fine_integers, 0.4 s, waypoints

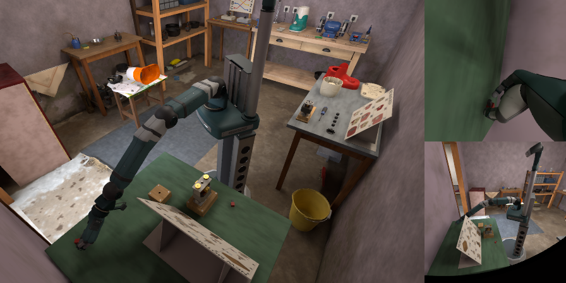R 800 367 15, 67 -23 -71, 33 95 0, 17, tips 15 24 124, 15 69 125, 6 43 74. Base. Camera 508 912 883, -33 -67 -67, -91 42 2
80021,36723,1515,3915,23280,-1587,1691,1525,2433,12401,1506,6910,12549,615,4338,7410,0,0,0

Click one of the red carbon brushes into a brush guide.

81484,35956,1511,4103,23282,-1685,1693,1537,2412,12404,1488,6944,12552,609,4334,7415,1,0,0
